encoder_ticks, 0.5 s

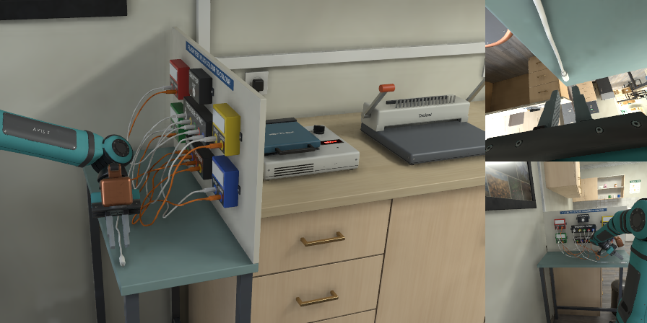R joints 16 -15 129 -46 88 120, 358 -254 47, -44 -63 -64, 82 -57 0, 21. Base. Camera -421 -1255 797, 71 58 -40, 65 -76 3
2232,1879,3518,1520,3046,3417,21,0,0,2048

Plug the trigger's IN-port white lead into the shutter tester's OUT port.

2235,1884,3521,1517,3038,3421,21,0,0,2048
